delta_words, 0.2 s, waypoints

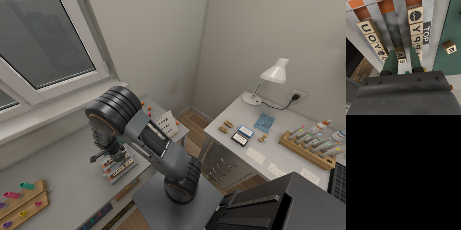R -314 684 275, -1 100 0, -67 -1 74, 30. Base. Camera 742, 0 75 66, 100 0 0

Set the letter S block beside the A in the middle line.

R left 30 up 7 away 12 cw 4 B500500500
